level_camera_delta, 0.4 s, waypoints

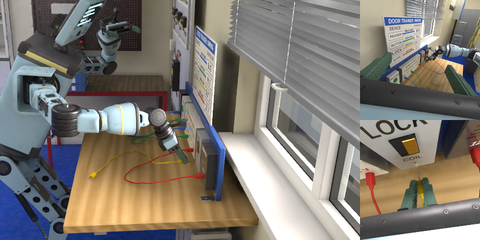R 42 694 1452, 56 83 6, 12 -1 -99, 13. L -238 320 2039, 57 7 -82, -82 15 -56, 110. Base. Camera 764, 1 35 94, 100 -4 0

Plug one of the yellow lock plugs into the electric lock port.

R490520500500500500487 L500500500 B500500500
